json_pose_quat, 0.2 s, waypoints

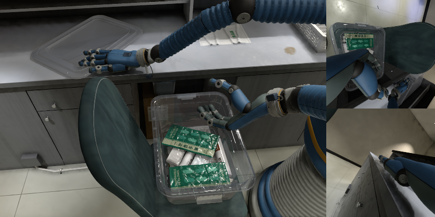R 1036 -517 722, 50 -13 -86, 83 -22 51, 32, tips 92 165 119, 46 224 161, 9 223 182, -30 231 155. L 617 -127 925, 61 -79 -3, -27 -25 93, 88, tips 26 -18 198, 37 -132 199, 7 -132 199, -22 -132 194. Camera 834 540 1584, -5 -69 -72, -100 9 -1
{"right": {"position": [1.036, -0.517, 0.722], "rotation": [0.211, 0.763, 0.590, 0.162], "gripper": 0.032, "thumb": [0.092, 0.165, 0.119], "index": [0.046, 0.224, 0.161], "middle": [0.009, 0.223, 0.182], "ring": [-0.030, 0.231, 0.155]}, "left": {"position": [0.617, -0.127, 0.925], "rotation": [0.604, 0.712, 0.101, 0.343], "gripper": 0.088, "thumb": [0.026, -0.018, 0.198], "index": [0.037, -0.132, 0.199], "middle": [0.007, -0.132, 0.199], "ring": [-0.022, -0.132, 0.194]}}

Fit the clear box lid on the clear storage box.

{"right": {"position": [0.983, -0.495, 0.721], "rotation": [0.171, 0.770, 0.600, 0.134], "gripper": 0.016, "index": [0.047, 0.228, 0.155], "middle": [0.008, 0.211, 0.190], "ring": [-0.030, 0.231, 0.156]}, "left": {"position": [0.625, -0.139, 0.918], "rotation": [0.621, 0.710, 0.099, 0.317], "thumb": [0.027, -0.018, 0.198], "ring": [-0.022, -0.133, 0.194]}}
